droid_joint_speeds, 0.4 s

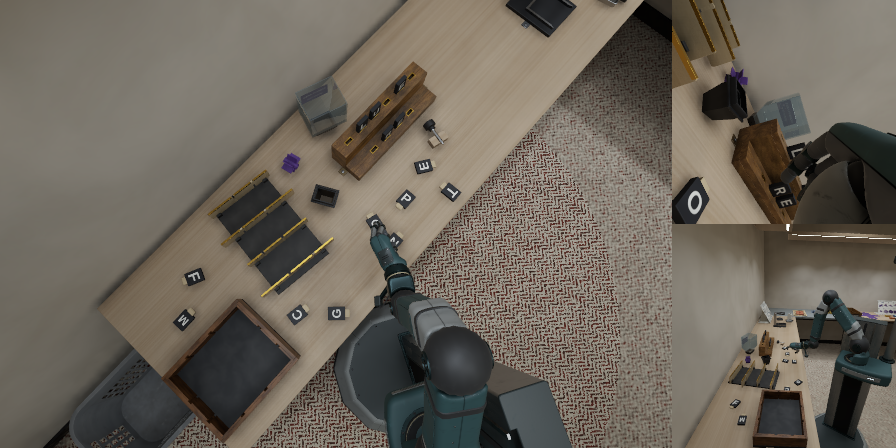R joints 97 35 139 -59 -33, -6 -493 129, -38 -47 -80, 33 -88 35, 40, tips 15 9 124, 15 84 125, 6 43 74. Torso joints 672. Base. Camera 179 -360 1221, -5 -18 -98, -96 28 0

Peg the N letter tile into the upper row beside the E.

[0.02, 0.21, -0.09, 0.21, -0.60, 0.59, 0.000, 0.000, 0.000, 0.000, 0.000, 0.000, 0.000, 0.000, 0.000, 0.000, 0.000, 0.000, 0.000]
